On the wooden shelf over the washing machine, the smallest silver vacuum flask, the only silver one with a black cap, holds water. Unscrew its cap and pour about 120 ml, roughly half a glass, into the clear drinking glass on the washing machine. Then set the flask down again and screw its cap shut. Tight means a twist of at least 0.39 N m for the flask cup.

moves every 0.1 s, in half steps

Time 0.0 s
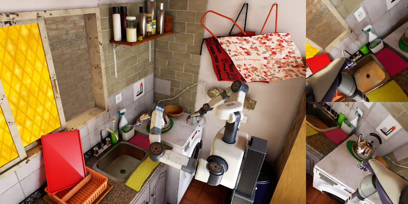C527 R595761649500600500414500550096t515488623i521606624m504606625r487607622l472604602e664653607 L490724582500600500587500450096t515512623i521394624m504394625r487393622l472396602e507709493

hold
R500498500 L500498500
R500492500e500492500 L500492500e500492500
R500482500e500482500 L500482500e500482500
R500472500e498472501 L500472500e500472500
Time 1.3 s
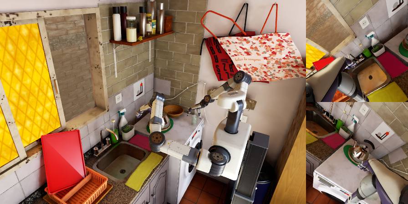C527 R595740649500600500414500550096t515488623i521606624m504606625r487607622l472604602e664634606 L490703582500600500586500450096t515512623i521394624m504394625r487393622l472396602e507689493

R500458500e500458500 L498458501e500458500
R500456500e499458498 L500454500e500456500
R500458500e499458498 L502458499e500458500
R500458500e500458500 L500460500e500460500
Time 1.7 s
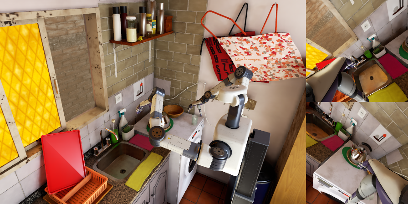C527 R595731649500600500414500550096t515488623i521606624m504606625r487607622l472604602e664625606 L490694582500600500586500450096t515512623i521394624m504394625r487393622l472396602e507680494

R500462500e499460503 L500462500e500462500
R500458500e500458500 L500458500e500458500
R500458500e500458500 L500458500e500458500
R500458500e501458502 L500458500e500458500
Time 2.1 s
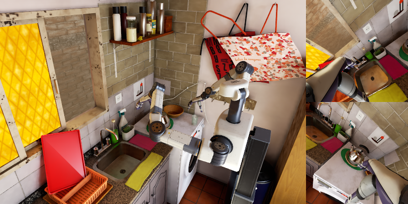C527 R595723649500600500414500550096t515488623i521606624m504606625r487607622l472604602e664616606 L490685582500600500586500450096t515512623i521394624m504394625r487393622l472396602e507672494

R500458500e501458502 L500458500e500458500
R500456500e500458500 L500456500e500456500
R500458500e500458500 L500458500e500458500
R500458500e498458501 L500458500e500458500
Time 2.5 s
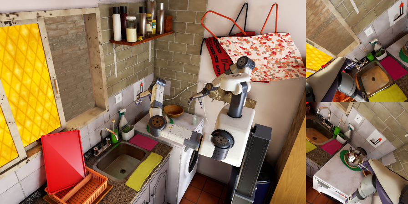C527 R595713649500600500414500550096t515488623i521606624m504606625r487607622l472604602e664607606 L490676582500600500586500450096t515512623i521394624m504394625r487393622l472396602e507662494

R500460500e498458501 L500460500e500458500
R500458500e500458500 L500458500e500458500
R500456500e502458499 L500456500e500458500
R500456500e502458499 L500456500e500458500
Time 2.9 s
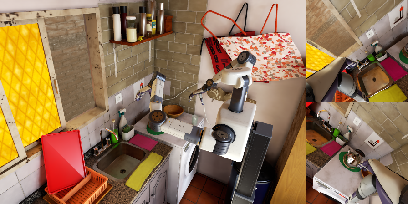C527 R595705649500600500414500550096t515488623i521606624m504606625r487607622l472604602e664598606 L490667582500600500586500450096t515512623i521394624m504394625r487393622l472396602e507654494

R500458500e500458500 L500458500e500458500
R500460500e498460501 L500460500e499458498
R500460500e498460501 L500460500e500458500
R500462500e499460503 L500460500e500460500
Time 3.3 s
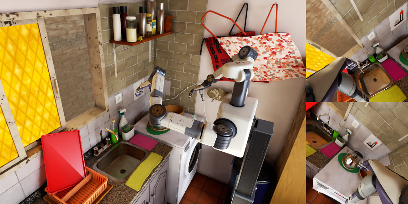C527 R595697649500600500414500550096t515488623i521606624m504606625r487607622l472604602e664589606 L490659582500600500587500450096t515512623i521394624m504394625r487393622l472396602e507645493

R500466500e498460505 L500466500e499462498
R500474500e495466510 L500474500e497468497
R500482500e498476505 L500482500e499478498
R500490500e498488501
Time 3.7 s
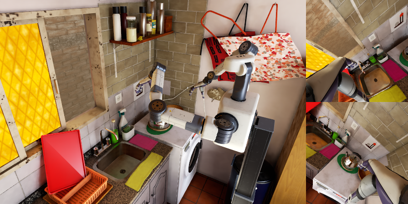C527 R595690649500600500414500550096t515488623i521606624m504606625r487607622l472604602e664582608 L490652582500600500587500450096t515512623i521394624m504394625r487393622l472396602e507638493

Re500498500
L498498501
hold
hold
